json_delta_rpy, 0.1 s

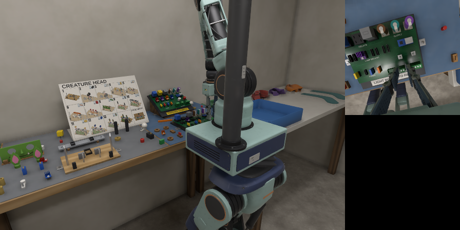R 350 -216 57, -1 -1 -100, 0 -100 1, 27. Base. Camera -444 580 448, 79 -53 -33, -56 -82 -3

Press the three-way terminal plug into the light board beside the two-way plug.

{"arm": {"position": {"x": 0.4, "y": 0.5, "z": 11.2}}}
